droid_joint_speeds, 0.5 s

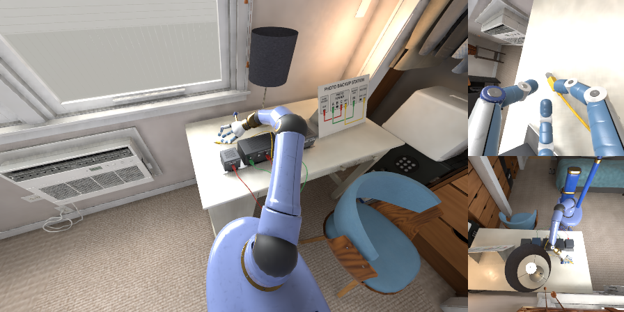R joints 35 57 23 71 41 61 68, 677 -33 52, 32 75 -58, -23 -54 -81, 25, tips 0 -21 146, 18 10 146, -18 10 147. Torso joints 407. Base. Camera 14 125 654, 63 -22 -75, -33 -95 0

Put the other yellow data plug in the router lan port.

[-0.06, 0.11, 0.01, 0.02, 0.03, -0.13, -0.07, 0.82, 0.000, 0.000, 0.000, 0.000, 0.000, 0.000, 0.000, 0.000, 0.000, 0.000, 0.000, 0.000, 0.000]
